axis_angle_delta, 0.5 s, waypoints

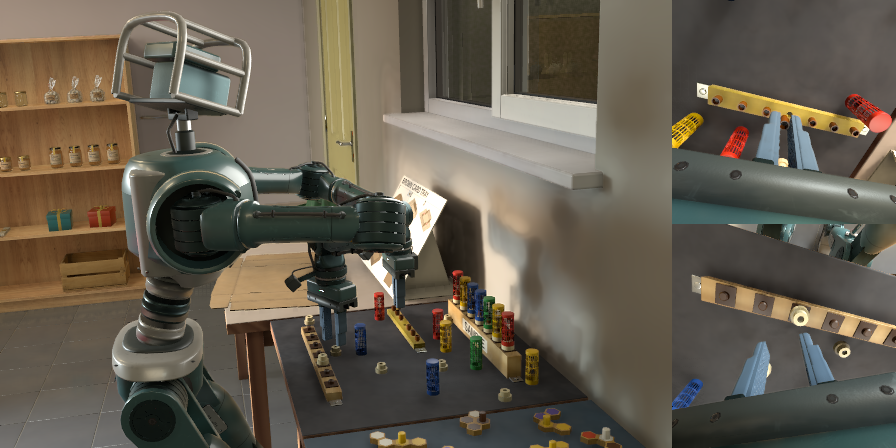R 296 -58 85, 1 0 -100, -48 88 -1, 36. L 482 132 79, 0 1 -100, -5 100 1, 10. Base. Camera 92 -1508 670, 15 96 -23, 99 -16 -5

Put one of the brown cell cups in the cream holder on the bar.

right position: 15.4 -10.1 1.6; rotation: 0.00 -0.01 -1.00 14.5
left position: -14.1 -11.9 2.2; rotation: -0.01 0.01 1.00 18.4; gripper: 0.9
base: 0.0 0.0 0.0
